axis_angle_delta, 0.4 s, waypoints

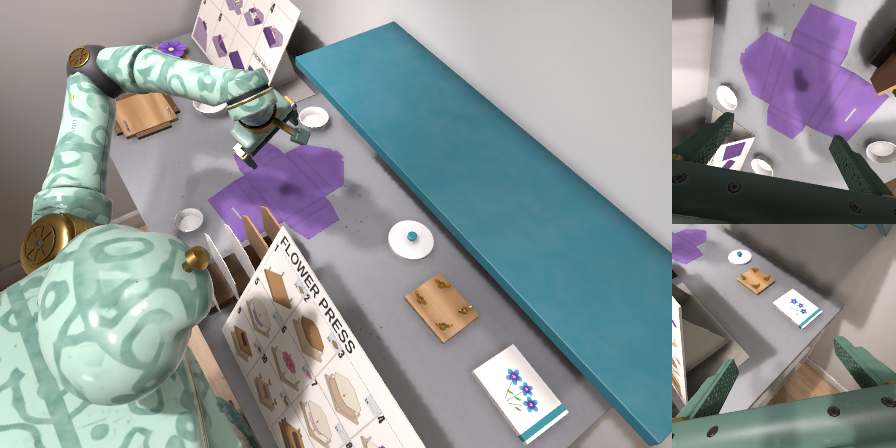R 402 -446 257, 58 47 -67, 75 -63 21, 110. L 510 320 209, 31 28 -91, -92 -16 -36, 110. Base. Camera 217 -250 870, 36 43 -83, 81 -58 5

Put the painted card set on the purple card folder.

right position: 8.1 6.4 -11.4; rotation: -0.32 0.29 0.90 24.9
left position: 2.5 0.9 -6.7; rotation: -0.80 0.00 -0.60 15.8
base: 0.0 0.0 0.0
